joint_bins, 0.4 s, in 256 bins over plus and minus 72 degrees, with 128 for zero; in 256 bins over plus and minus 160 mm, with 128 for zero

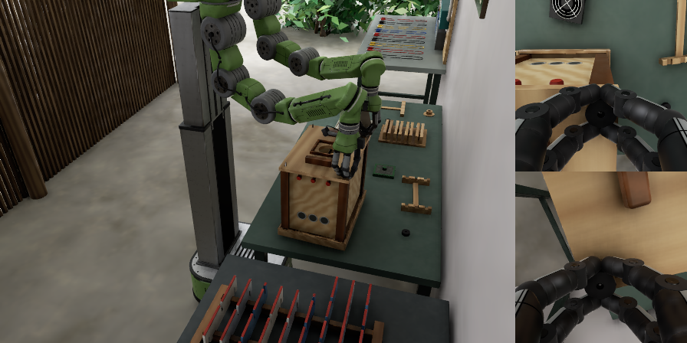R joints 18 5 53 57 116 152 27, 530 -342 308, 0 0 -100, 32 95 0, 0, tips 19 -7 146, 18 8 145, -18 6 146, -18 -7 146. L joints -27 18 50 39 129 136 -30, 551 -44 309, 0 0 -100, 99 -10 0, 0, tips 19 5 146, 18 -7 146, -18 -6 147, -18 6 147. Torso joints 829. Base. Camera 691 -1559 1085, -30 79 -54, 94 33 -4

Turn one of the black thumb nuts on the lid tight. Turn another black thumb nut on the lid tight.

128 134 114 140 120 137 205 0 128 128 128 128 128 128 128 128 128 128 128 128 128 126 137 117 133 121 48 0 128 128 128 128 128 128 128 128 128 128 128 128 130 128 128 128
